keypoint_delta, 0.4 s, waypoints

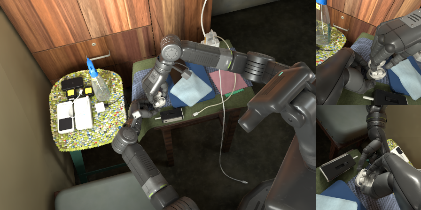R -80 1064 631, 11 99 4, -80 11 -59, 16, tips 15 26 125, 15 69 126, 6 43 74, -10 40 66, -22 39 60. L -100 1090 610, 72 53 45, 55 -5 -83, 12, tips 14 -29 124, 15 -66 125, 6 -45 62, -10 -43 56, -22 -42 51. Camera 1633, -7 87 49, 100 8 0

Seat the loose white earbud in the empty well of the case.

R501497502497500498504500503t500500500i501499500m500500499l500500500 L500500500493501510506500490t501492498i501509498m500500500r500501500l500500500
